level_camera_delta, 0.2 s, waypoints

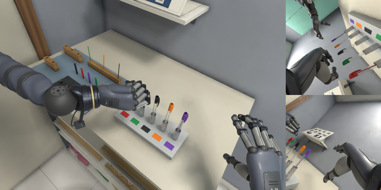R 257 373 216, -6 42 90, -3 -91 42, 96, tips 15 -12 123, 21 106 124, 4 106 125, -13 107 122, -28 104 102. L 23 357 370, 56 10 82, -83 0 56, 8, tips 17 -30 106, 18 -64 108, 6 -43 74, -10 -41 66, -22 -39 59. Base. Camera 553, 6 72 69, 100 -8 0

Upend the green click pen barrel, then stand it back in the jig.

R500500500499500501500t500500500i500500500m500500500r500500500l500500500 L500503499500501500501t500500500i500500500m500500500r500500500l500500500 B500500500
